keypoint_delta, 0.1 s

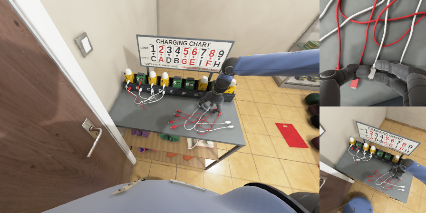R 350 703 519, -1 100 0, -83 -1 56, 8, tips 0 -16 156, 15 14 158, -15 14 158. Base. Camera 710, 0 79 62, 100 0 0

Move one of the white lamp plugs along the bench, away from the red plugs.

R502503498508501494492501505t500495503i500506502m500505502 B500500500
